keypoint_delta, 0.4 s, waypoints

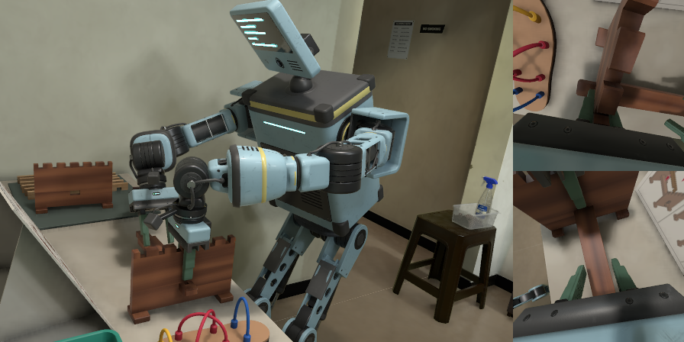R -186 456 941, 25 86 -45, -87 0 -49, 47. L -103 462 816, -1 100 2, -52 -2 85, 15. Base. Camera 546, 3 27 96, 99 -10 0

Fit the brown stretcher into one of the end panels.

R445462570460513488453513534 L505499492502499496486500521 B500500500
